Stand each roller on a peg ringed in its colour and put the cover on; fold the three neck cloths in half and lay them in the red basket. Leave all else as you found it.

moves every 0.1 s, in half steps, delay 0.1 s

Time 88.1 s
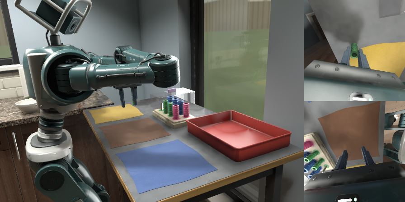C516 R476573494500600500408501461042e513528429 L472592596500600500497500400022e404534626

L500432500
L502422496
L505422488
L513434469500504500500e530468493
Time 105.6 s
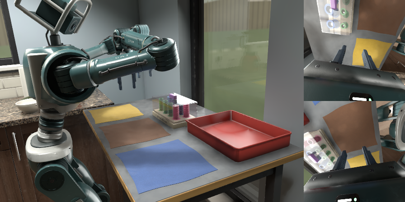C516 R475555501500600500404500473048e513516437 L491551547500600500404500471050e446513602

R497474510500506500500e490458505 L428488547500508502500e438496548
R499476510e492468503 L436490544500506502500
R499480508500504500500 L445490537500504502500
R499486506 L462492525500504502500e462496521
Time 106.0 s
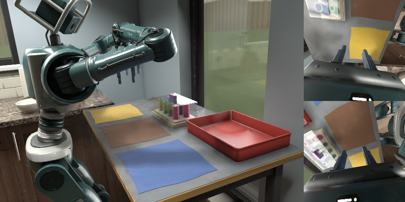C516 R475549503500600500403500476048e512509439 L476549557500600500403500476050e432512613

R500492504 L477494516e473490512
L491498507e486492505
R500498500 L498500502502500500500
L500500500
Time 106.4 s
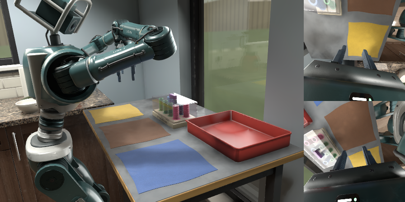C516 R474548504500600500403500477048e511507440 L471548560500600500403500477050e426511616

L500500498500500500500
hold
hold
B499498504
B496492517
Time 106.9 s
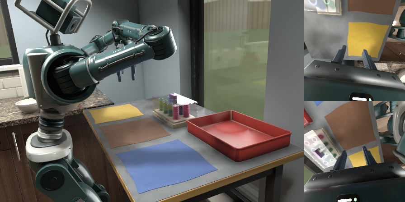C516 R474548504500600500403500477048e511507440 L471548560500600500403500477050e426511616

L500500500 B492484534
B489476549
B487471558
B487470561
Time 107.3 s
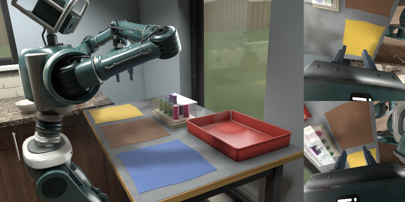C516 R472548504500600500406500466048e516507443 L463548558500600500406500466050e414511611

B487471559
B489475551
B492482537
B496491520
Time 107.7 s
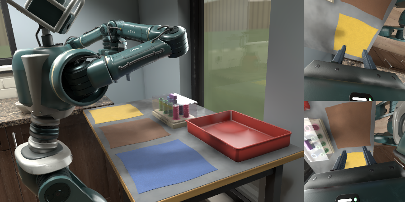C516 R470548502500600500413500451048e523507450 L451548554500600500413500451050e393511597

hold
hold
hold
hold
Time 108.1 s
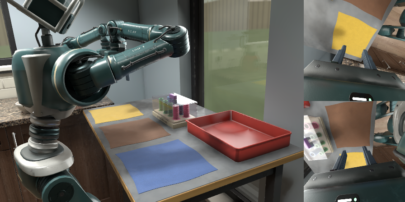C516 R470548502500600500414500449048e524507452 L450548554500600500414500449050e389511594

hold
hold
R497508508 L497508506
R494520521500502500500 L493520517500502500500
R487534537500504500500 L489536531500504500500
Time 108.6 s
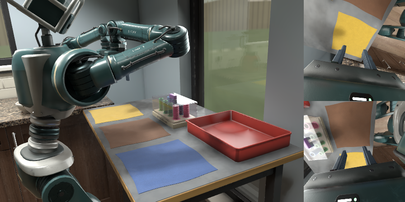C516 R469548502500600500414500449048e524508453 L449548554500600500414500449050e389511594

R482546550500504500500 L484550542500504500500
R479554558500504500500 L482556546500504500500
R479558562500506500500 L482558548500506500500
R479558562500506500500 L480560548
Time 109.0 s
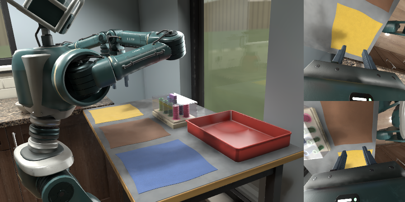C516 R466558513500600500413500451048e522511463 L446558562500600500412500452050e382518596

R479558560502504500500 L480560548502504500500
R479558560502504500500 L480560548502506500500
R481558560500506500500 L480560548500506500500
R481560558500506500500 L482562546500504500500e464518497
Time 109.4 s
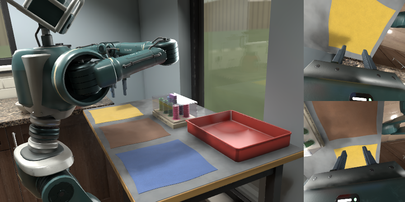C516 R461571526500600500411500455048e517518475 L442571573500600500410500456050e372525597

R481562556502504500500 L484564542502504500500
R484568546502504500500 L487568535502504500500
R487574535 L490572525
R494572523 L495568514
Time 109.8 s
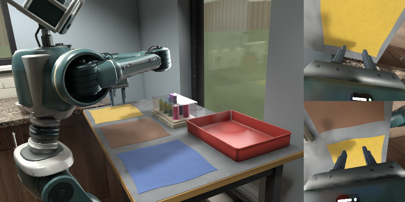C516 R457585538500600500409500458048e510525485 L438586582500600500409500458050e366530597

R497564510 L499558508
R498546502 L500540502500502500500
R500528500 L500524500
R502512500 L500512500
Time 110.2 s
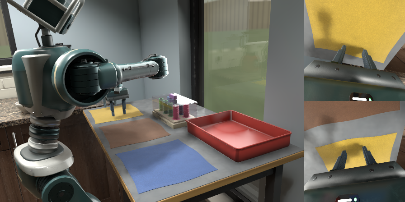C516 R456599541500600500409500458048e508533488 L438599584500600500409500459050e365535596

hold
hold
hold
R500500500 L500502500
R500504500 L500504500
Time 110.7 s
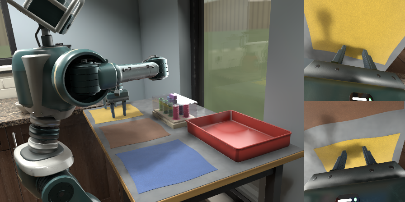C516 R456600541500600500409500458048e508533487 L438600584500600500409500459050e365535596

R500506500 L500508500
R500508500 L500512500
R500510500 L498510500
R500510502 L498508500
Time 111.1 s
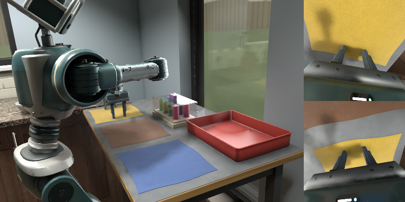C516 R456602541500600500409500458048e508534488 L438601584500600500409500459050e365536596

hold
R500508502
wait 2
R502506502500502500496 L498506500500500500495
R502504502500502500490 L498504500500500500490
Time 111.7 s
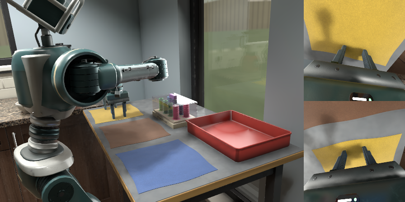C516 R456602541500600500409500458048e508534488 L438601584500600500409500459049e365536596

hold
R500504500 L502502502
hold
L502502502500498498497
R500504500500500500495 L502502502500498498494
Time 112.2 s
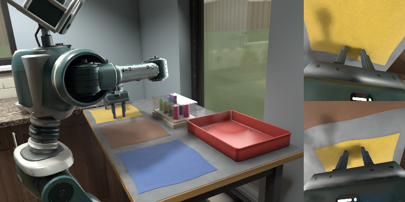C516 R456602541500600500409500459039e508534488 L437601584499600500409499460040e365536596

hold
hold
hold
R502504500500500500494 L502502500500500500494
hold
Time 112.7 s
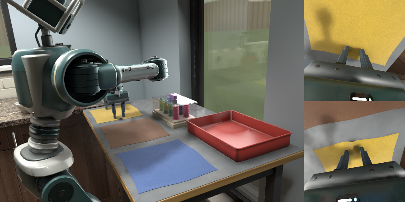C516 R456602541500600500409500459034e508534488 L437601584500600500409500459034e365536596

hold
hold
R502504500500500498495 L500502502500502500495
hold
